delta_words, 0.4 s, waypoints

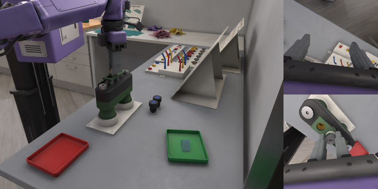R -88 230 644, 0 100 0, 51 0 -86, 25. L -100 155 1023, 0 100 0, 10 0 99, 94. Base. Camera 1269, 1 46 89, 100 -2 0

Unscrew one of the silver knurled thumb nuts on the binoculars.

R up 1 ccw 34 open 15 L right 0
